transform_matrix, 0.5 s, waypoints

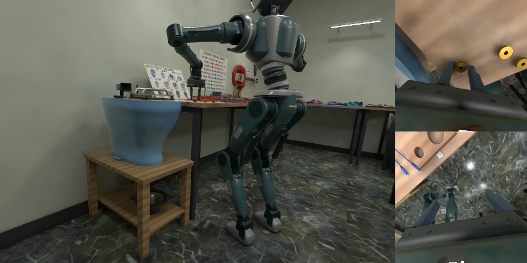R 347 -297 1023, -1 0 -100, 0 -100 0, 110. L 322 298 822, 0 0 -100, -38 -93 0, 36. Base. Camera -795 940 846, 84 -51 -18, -51 -86 5
right matrix: 1.000 -0.003 -0.008 0.347 -0.003 -1.000 0.000 -0.297 -0.008 0.000 -1.000 1.023; gripper: 0.110
left matrix: 0.926 -0.378 -0.002 0.322 -0.378 -0.926 0.002 0.298 -0.003 -0.001 -1.000 0.822; gripper: 0.036
base: 0.000 0.000 0.000

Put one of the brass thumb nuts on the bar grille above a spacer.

right matrix: 1.000 -0.002 -0.007 0.347 -0.002 -1.000 -0.001 -0.297 -0.007 0.001 -1.000 1.023
left matrix: 0.926 -0.378 0.000 0.322 -0.378 -0.926 0.001 0.298 -0.001 -0.001 -1.000 0.814; gripper: 0.009
